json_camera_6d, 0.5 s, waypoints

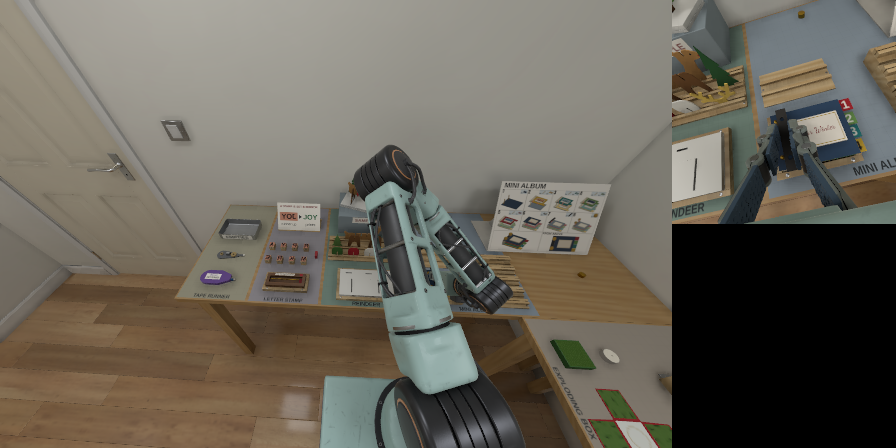R 350 179 775, 4 9 99, 100 4 -5, 15. Base. Camera 781, 0 -71 -71
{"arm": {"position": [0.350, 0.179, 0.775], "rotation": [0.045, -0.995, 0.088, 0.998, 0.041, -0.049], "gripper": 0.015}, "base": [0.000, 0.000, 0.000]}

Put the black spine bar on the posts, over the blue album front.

{"arm": {"position": [0.344, 0.179, 0.778], "rotation": [0.046, -0.995, 0.089, 0.998, 0.041, -0.047], "gripper": 0.009}, "base": [0.000, 0.000, 0.000]}
